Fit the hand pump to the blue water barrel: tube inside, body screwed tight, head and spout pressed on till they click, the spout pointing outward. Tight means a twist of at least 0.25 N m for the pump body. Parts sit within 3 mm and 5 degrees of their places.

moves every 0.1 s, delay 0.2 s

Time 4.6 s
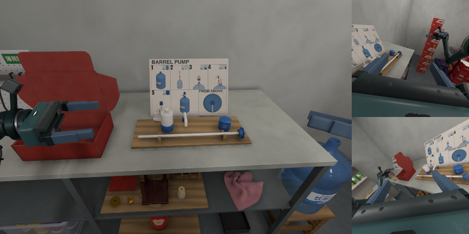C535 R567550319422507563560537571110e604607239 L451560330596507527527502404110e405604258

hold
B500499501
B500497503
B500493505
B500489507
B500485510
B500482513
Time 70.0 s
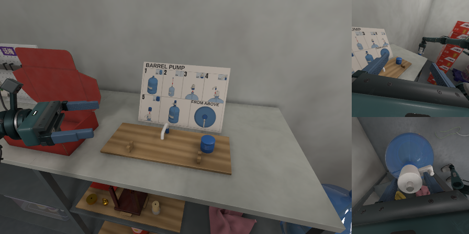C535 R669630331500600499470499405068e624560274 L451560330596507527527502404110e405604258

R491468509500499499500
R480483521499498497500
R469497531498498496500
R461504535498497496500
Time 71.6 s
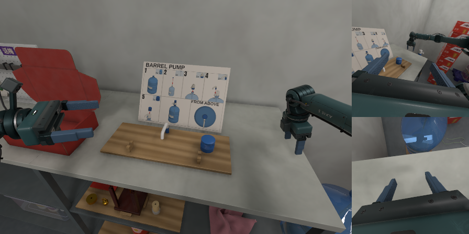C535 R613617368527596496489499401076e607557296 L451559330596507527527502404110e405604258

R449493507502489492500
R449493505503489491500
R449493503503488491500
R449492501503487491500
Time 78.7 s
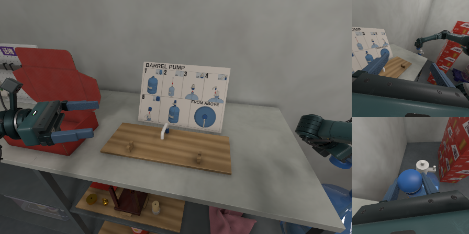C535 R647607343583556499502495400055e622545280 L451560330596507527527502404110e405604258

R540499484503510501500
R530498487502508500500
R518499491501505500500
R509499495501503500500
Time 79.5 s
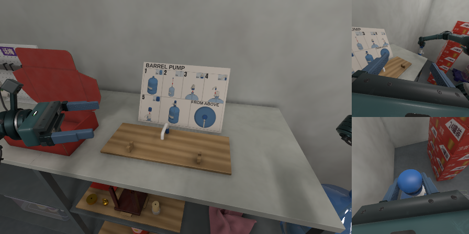C535 R673607333580557484480500402055e626545274 L451560330596507527527502404110e405604258

hold
hold
hold
R499500501
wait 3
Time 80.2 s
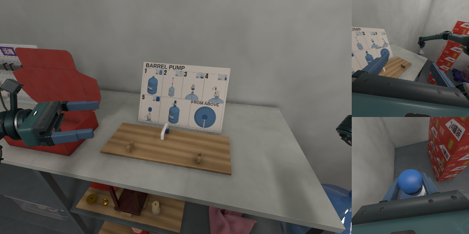C535 R672607333580557484480500402055e626545274 L451560330596507527527502404110e405604258

R498503496
R497507493
R498511494
R499513497
R499514500
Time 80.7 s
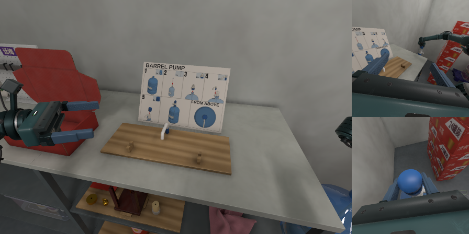C535 R672608332580557484480500402055e626546273 L451560330596507527527502404110e405604258

R500513500
R500508500
R499504500500500501500
hold
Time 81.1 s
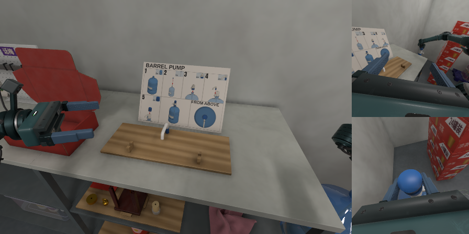C535 R672613331581557484480500402055e626547274 L451560330596507527527502404110e405604258

hold
R498506500
R498510500
R498513500
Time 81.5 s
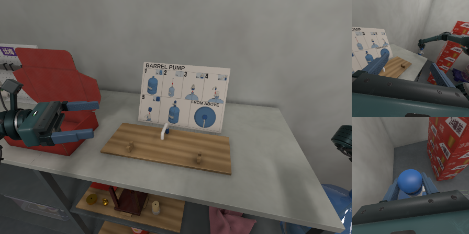C535 R672614331581557484480500402055e625547275 L451560330596507527527502404110e405604258

R498513500
R498516500
R499518500
R498516500
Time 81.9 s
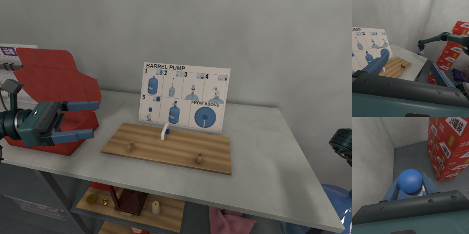C535 R672616331581556484479501402055e625549276 L452560331596507527527502404110e406604258

hold
R498516500
hold
R498514500
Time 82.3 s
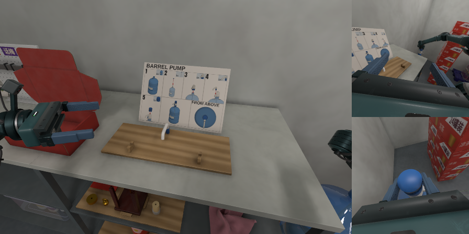C535 R673617332582555484479501402055e625549277 L452560331596506527527502404110e406604258

R499506500
R499498500
R499496500
hold
hold
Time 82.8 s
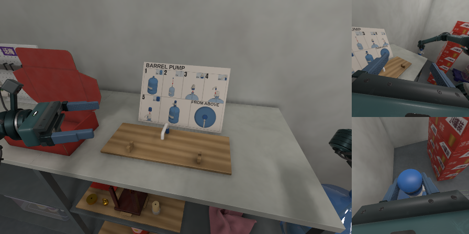C535 R672617331581556484479501402055e625549276 L452560331596507527527502404110e406604258

hold
R499496500500500500513
hold
hold
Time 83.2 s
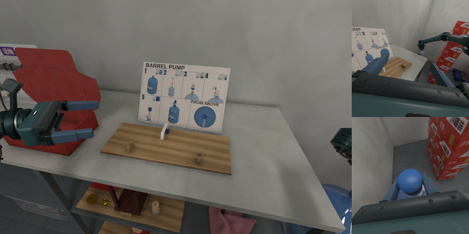C535 R672617331580557484480500402055e625548275 L451560330596507527527502404110e405604258

hold
hold
hold
hold
R491490502
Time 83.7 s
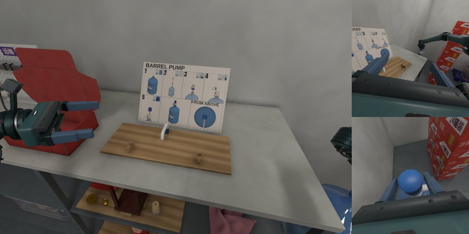C535 R672616331580557484480500402068e625548275 L451560330596507527527502404110e405604258

R482479504
R477473505e502489499
R476474506500499500468
R469479510499496501500
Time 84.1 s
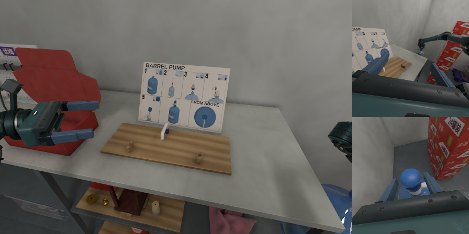C535 R667610332580558484480500402068e626547274 L451560330596507527527502404110e405604258

R461485514498493502500
R454492518498489503500
R450498521498486503500
R448501522497485503500e489494517
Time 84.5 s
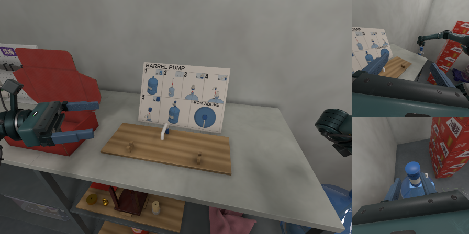C535 R652603337580559489488498401045e625544275 L451560330596507527527502404110e405604258

R448503521497485504500
R448502521497485504500
R447503519498485504500
R446503519498484503500
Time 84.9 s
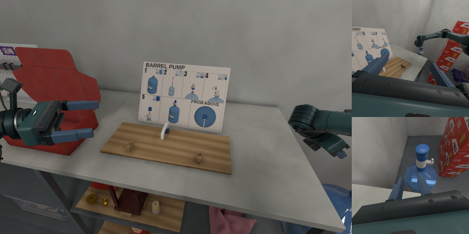C535 R630602346577563505510495401036e621541282 L451559330596507527527502404110e405604258

R446502519498484503500
R447502518498485503500e481498521
R446503518499485503500e478497522
R446503518500485503500e479497520
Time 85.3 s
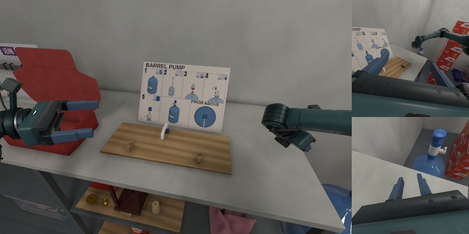C535 R607603354572567520533493406036e615541290 L451559330596507527527502404110e405604258

R446502517500485502500e478499519
R445502516500485502500e476500519
R445502516500485502500e472501520
R445500516500485502500
